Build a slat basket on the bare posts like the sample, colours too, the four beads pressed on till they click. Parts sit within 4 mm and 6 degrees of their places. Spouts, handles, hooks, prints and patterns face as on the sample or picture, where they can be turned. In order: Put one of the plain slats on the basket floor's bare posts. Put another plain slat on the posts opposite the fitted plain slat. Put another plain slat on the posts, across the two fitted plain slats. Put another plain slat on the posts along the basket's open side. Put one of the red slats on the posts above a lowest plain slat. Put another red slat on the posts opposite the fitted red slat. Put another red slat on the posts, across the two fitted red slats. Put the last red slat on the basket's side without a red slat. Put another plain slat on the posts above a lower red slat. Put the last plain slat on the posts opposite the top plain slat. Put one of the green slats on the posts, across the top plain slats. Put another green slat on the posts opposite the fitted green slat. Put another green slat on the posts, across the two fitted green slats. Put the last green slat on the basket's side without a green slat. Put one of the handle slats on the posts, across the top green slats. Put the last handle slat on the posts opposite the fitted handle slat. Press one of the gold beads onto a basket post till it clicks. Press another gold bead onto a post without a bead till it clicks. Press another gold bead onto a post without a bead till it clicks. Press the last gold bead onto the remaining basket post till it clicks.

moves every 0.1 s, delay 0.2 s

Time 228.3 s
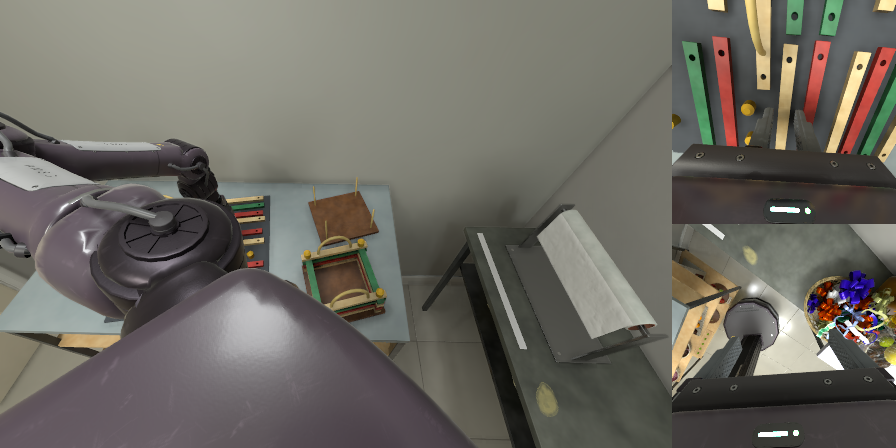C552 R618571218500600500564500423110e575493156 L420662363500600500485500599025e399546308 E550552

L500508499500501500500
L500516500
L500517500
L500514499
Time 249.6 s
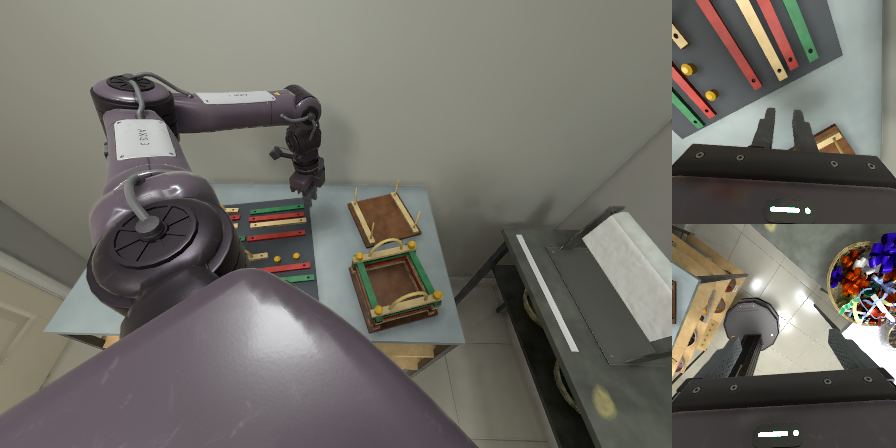C552 R618572218500600500564500423110e575494155 L477645385501600500536499593021e425551339 E550552

L465497497500481500500
L466499497500481500500
L466501497500482500500
L466510497500483500500e488502487
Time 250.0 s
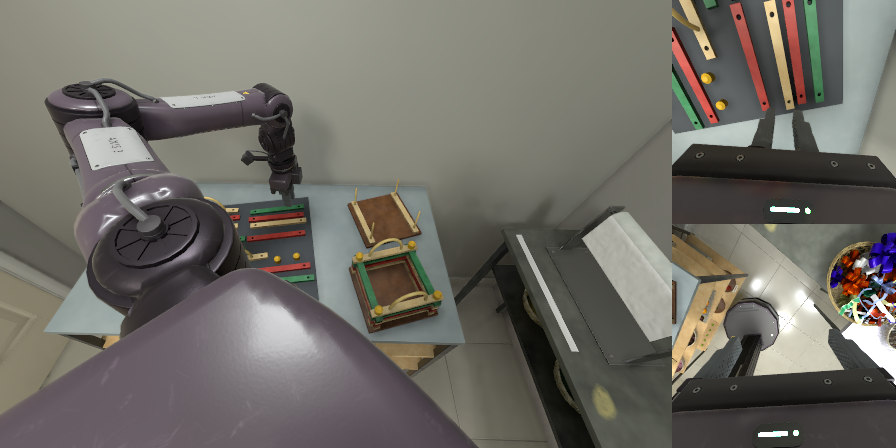C552 R618572218500600500564500423110e575493155 L462644385500600500507500600021e416551332 E550552

L469520497500485500500e492503491
L481530498500491500500e501502500
L493536498e510501509
L500530499e511501510
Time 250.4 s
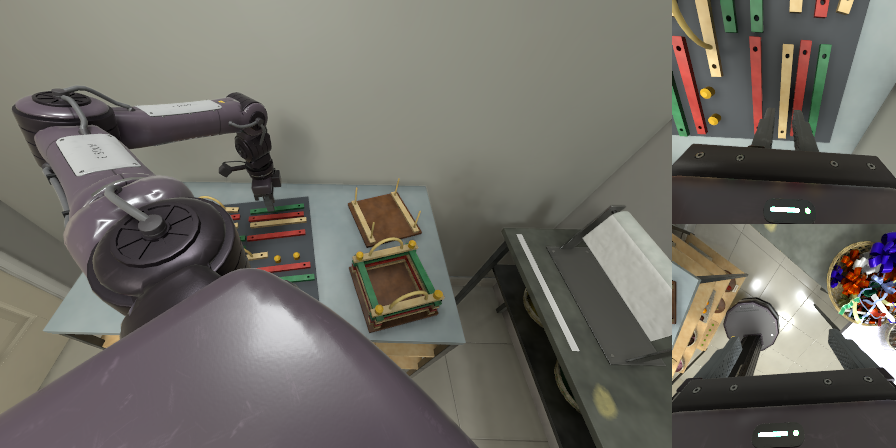C552 R618571219500600500564500423110e575493156 L450652384500600500486500599021e413551329 E550552

L501518499501500500500
L500507498
hold
hold
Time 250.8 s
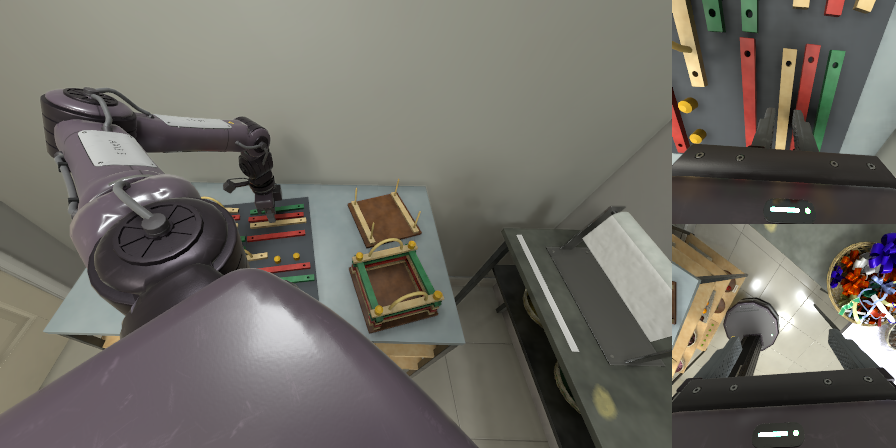C552 R618572218500600500564500423110e575493155 L449662384500600500486500599021e416551331 E550552

hold
hold
hold
L501499499
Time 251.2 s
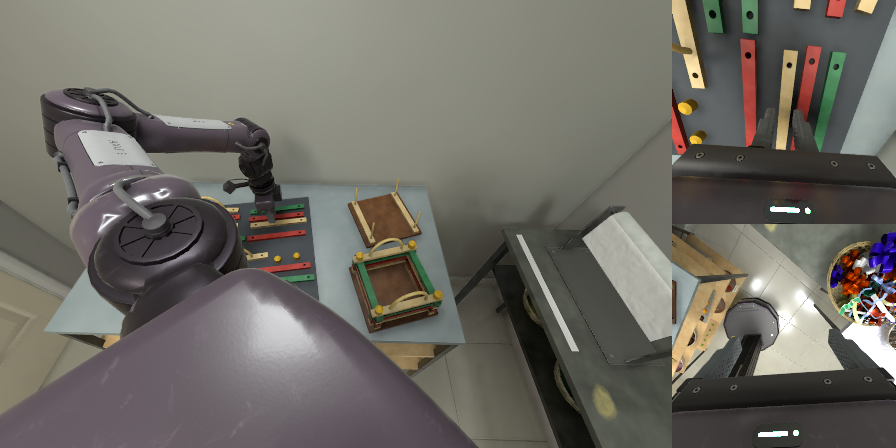C552 R618572218500600500564500423110e575493156 L449662384500600500486500599021e416551332 E550552

L501499499
hold
hold
L506505500500500500478
L511511501
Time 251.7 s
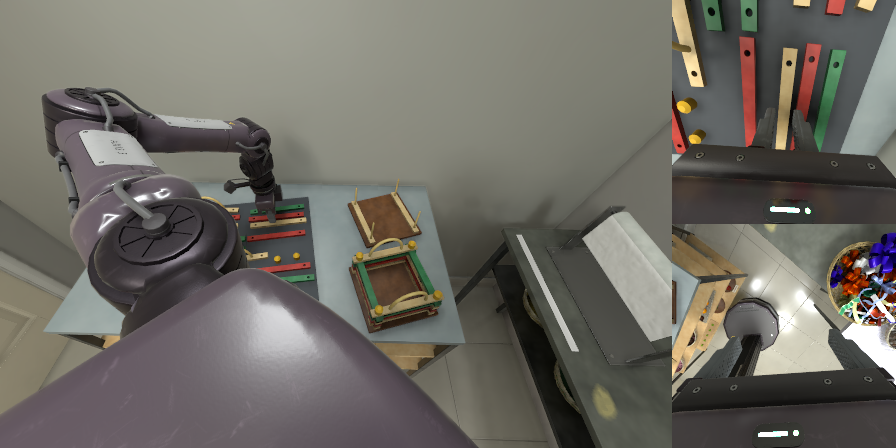C552 R618572218500600500564500423110e575493156 L450662384500600500486500599021e416551332 E550552

L508511501
L503509499
L500507498
L499505498
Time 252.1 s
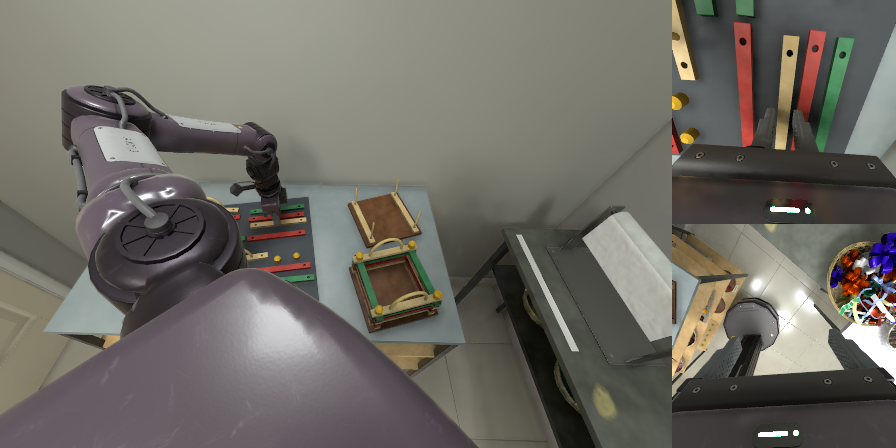C552 R618572218500600500564500423110e575493155 L453667385500600500486500599010e420552335 E550552

L500502496
L501500494
L501500493
L500499493
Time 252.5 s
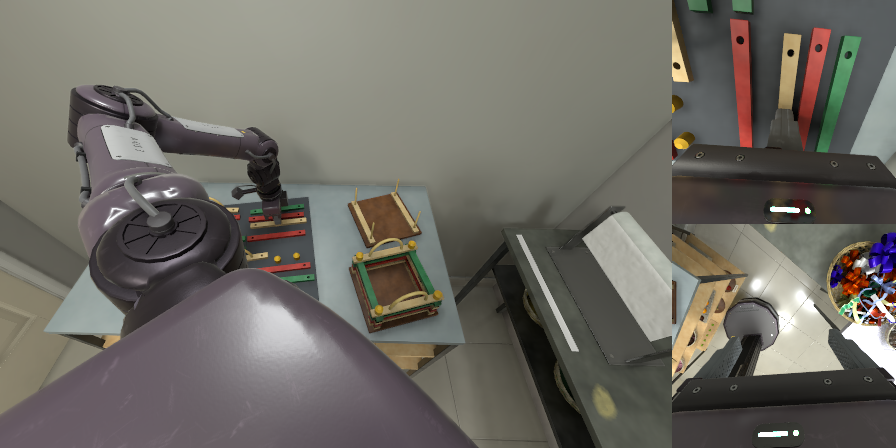C552 R618572218500600500564500423110e575493156 L453669384500600501486499599000e420552335 E550552

L500496495
L498490497500500500524
L494484498
L490483497
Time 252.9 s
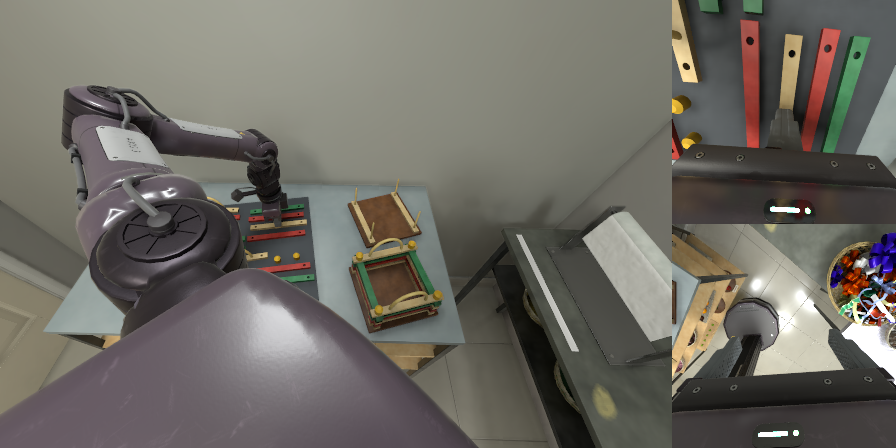C552 R618572218500600500564500423110e575493155 L453668382500600500486500599000e418552334 E550552

L493488498
hold
hold
hold
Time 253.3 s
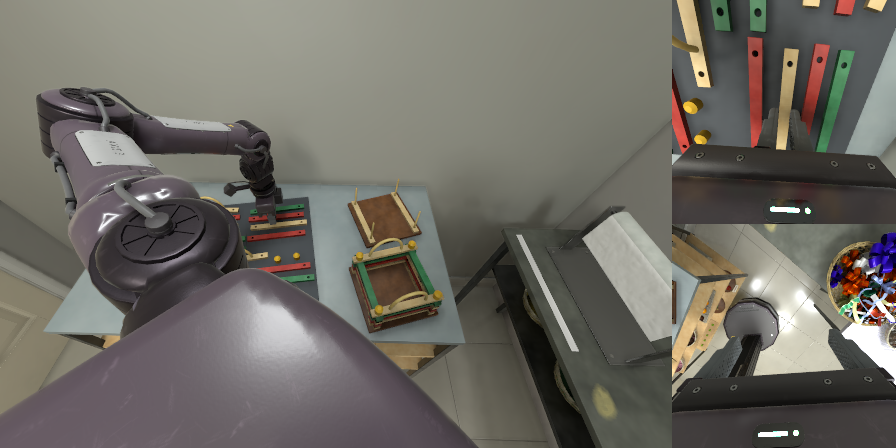C552 R618572218500600500564500423110e575493156 L450662382500600500486500599024e415551331 E550552

hold
L499499498
hold
hold
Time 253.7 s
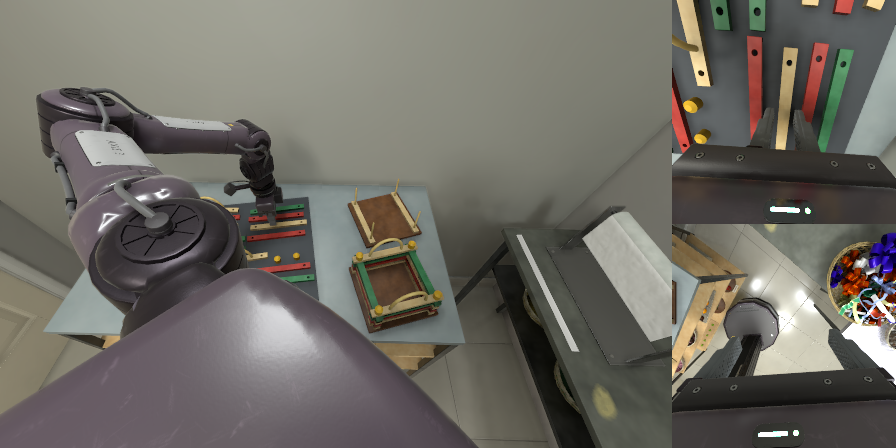C552 R618572218500600500564500423110e575493155 L450662382500600500486500599024e415551331 E550552

hold
L501509500500501500500
L501518500
L501518500500500499500
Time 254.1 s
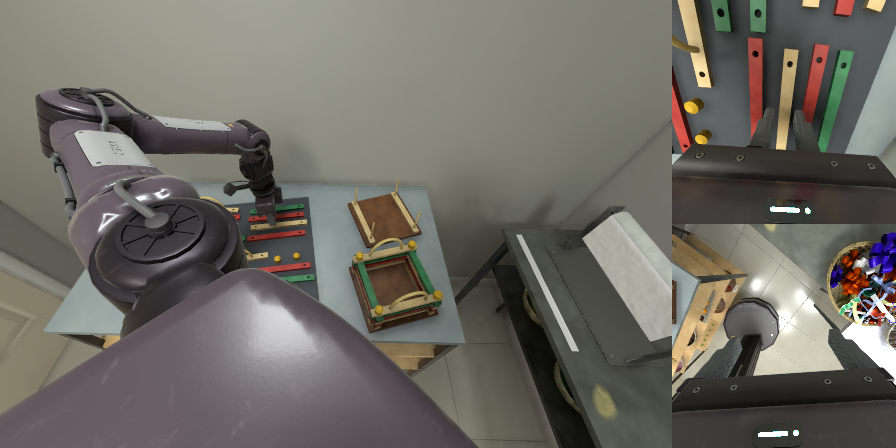C552 R618572218500600500564500423110e575493156 L450663382500600500486500599024e416551332 E550552

L500514499
L499507499500500500500
hold
hold
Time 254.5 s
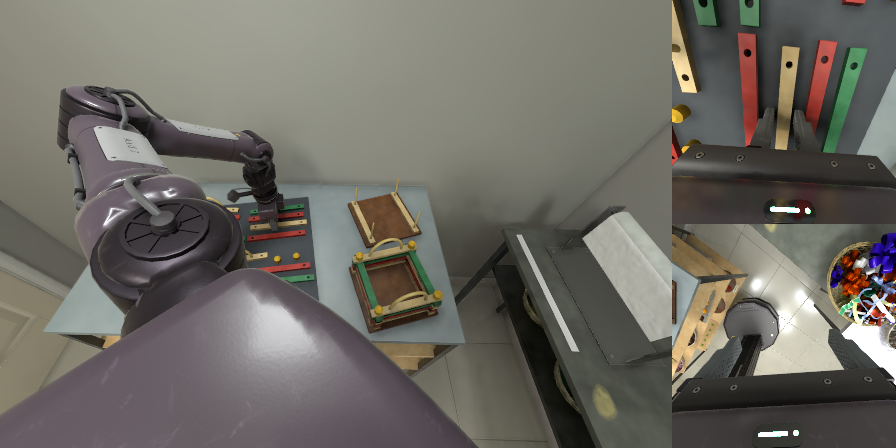C552 R618572218500600500564500423110e575493155 L450671382501600500487500599024e419552334 E550552

L500499499500500500476
L500499499
hold
hold
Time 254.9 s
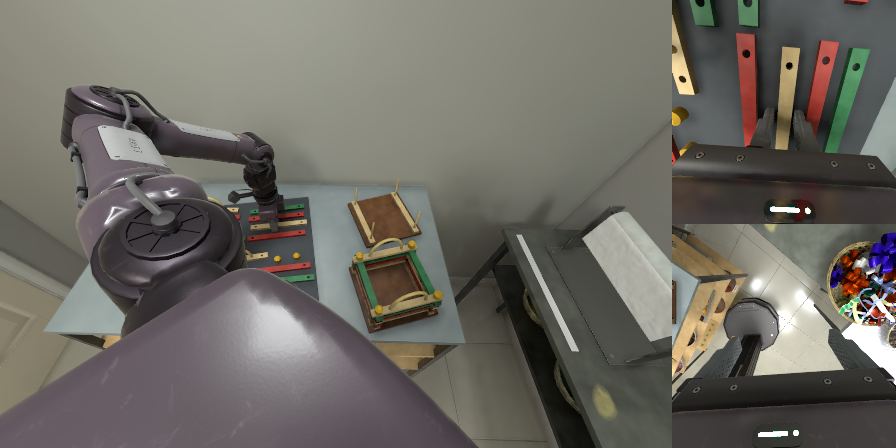C552 R618572218500600500564500423110e575493156 L451671382501600499487501599024e419552335 E550552

hold
hold
hold
hold
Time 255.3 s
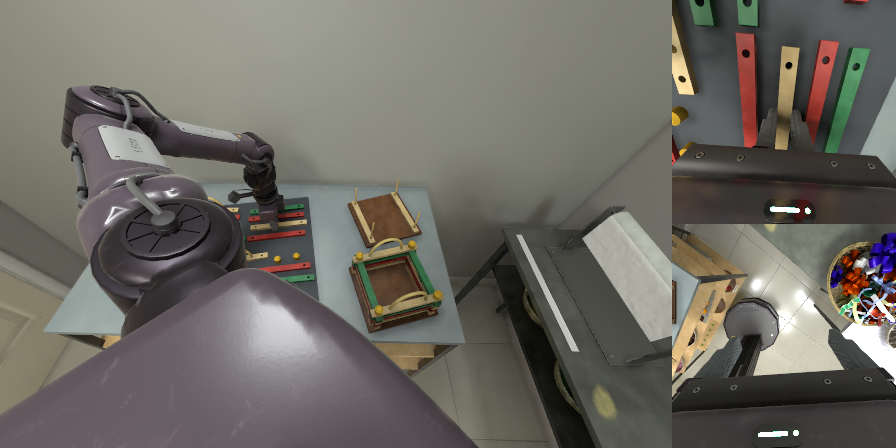C552 R618572218500600500564500423110e575493156 L450671382500600499487501599015e419552335 E550552

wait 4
L499490498
L499480498
L500466498
L501454499e485499484
L502449499e486501485
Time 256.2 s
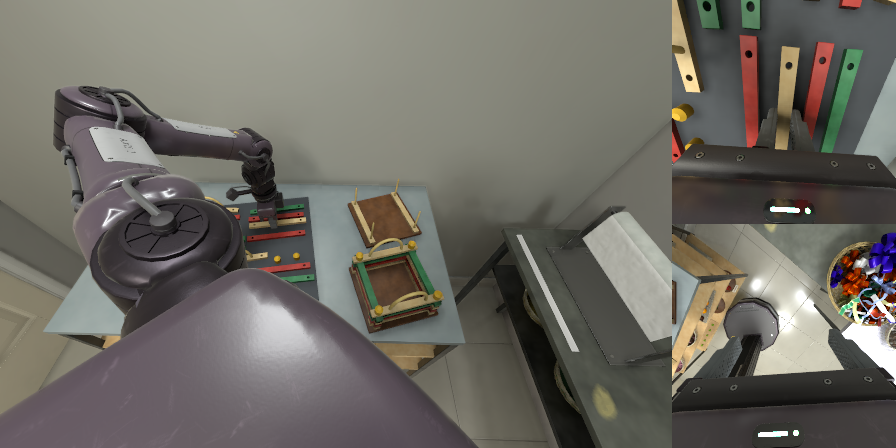C552 R618572218500600500564500423110e575493155 L450665382500600500487500599015e415551331 E550552

L507451498e492502490
L524465496500499500500
L541480495500498500500
L550491494499497501500
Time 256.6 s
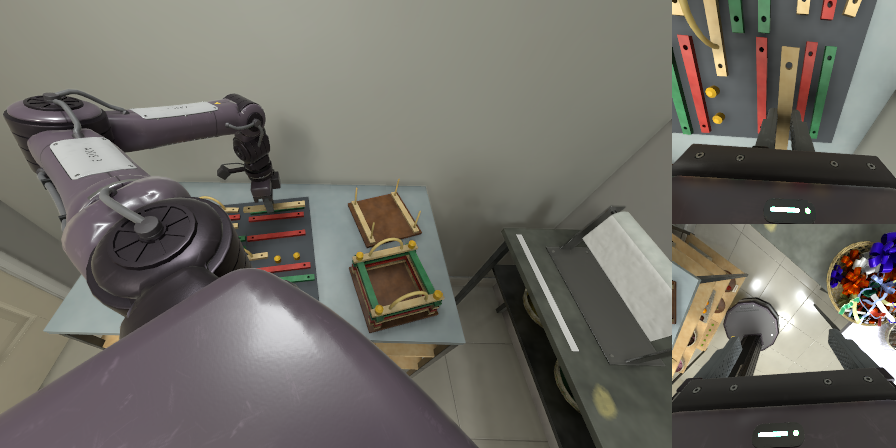C552 R618572218500600500564500423110e575493156 L453644382501600500486500599015e411551327 E550552

L553497493499497500500
L552500493500498500500
L551500493501497500500
L551499493500497499500
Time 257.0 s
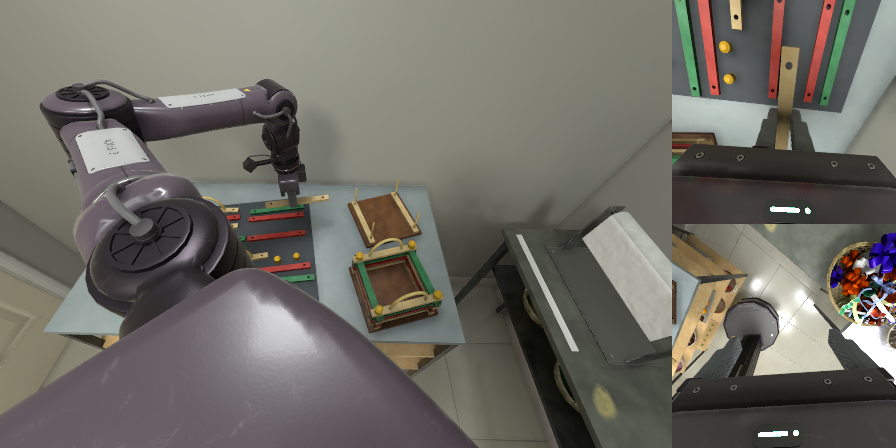C552 R618572218500600500564500423110e575493156 L475641379500600499482501598015e422551337 E550552

L552498493500498499500
L552499493500497500500
L551500493500497500500e543497518
L551499494500498500500e544496514
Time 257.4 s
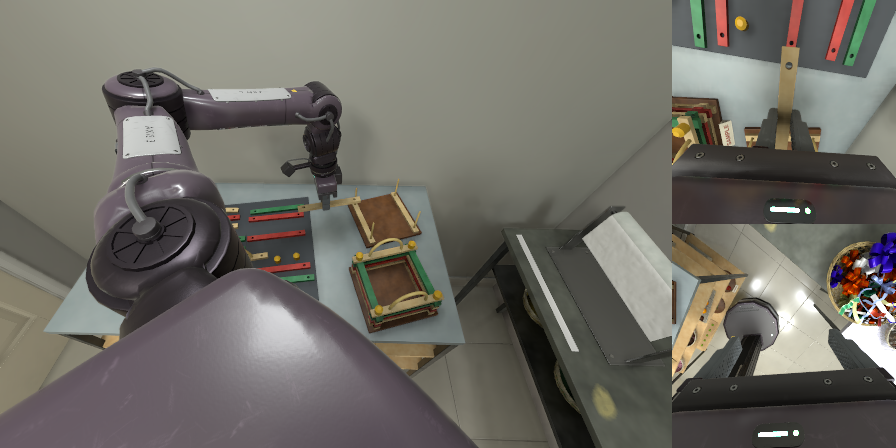C552 R618572218500600500564500423110e575493155 L498641377500600500478500598015e438551346 E550552

L551499494501498499500
Re500501502 L551500493500497499500e548498509
L550501493500497500500e551495507
L546502494501498500500e548497502
